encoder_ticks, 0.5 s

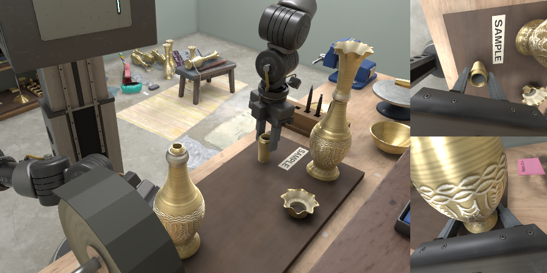R joints 11 10 -33 105 -14 -44 -159, 560 -19 34, 73 51 -45, 58 -82 0, 76. L joints 100 42 -121 117 -65 -4 68, 449 299 76, 0 0 -100, 100 -7 0, 41. Torso joints 823. Camera 984 -256 596, -68 47 -56, 56 83 2
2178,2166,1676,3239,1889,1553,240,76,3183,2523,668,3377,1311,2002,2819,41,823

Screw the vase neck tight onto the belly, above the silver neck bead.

2178,2166,1675,3236,1891,1556,238,66,3263,2440,732,3368,1254,2112,3089,33,824
